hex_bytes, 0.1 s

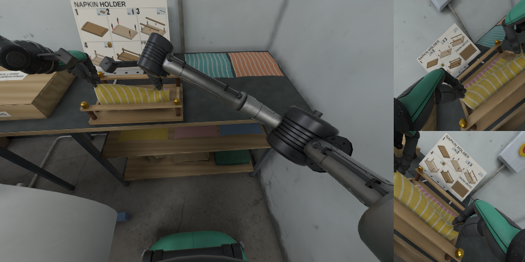R -126 327 448, -5 98 21, -21 -21 96, 0, tips 15 40 125, 24 47 125, 7 50 126, -10 43 56, -22 42 51. L -327 309 434, 4 98 21, -10 21 -97, 0, tips 14 -43 125, 25 -49 125, 9 -53 126, -10 -43 56, -22 -42 51. Base. Head -4 44. Camera 468, 1 79 61, 100 -1 0

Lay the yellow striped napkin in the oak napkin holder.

7FD816819800800800FFF8008008008008008008008008008008008008008008007F87EA81D80080581BFFF800800800800800800800800800800800800800800800800800800800800
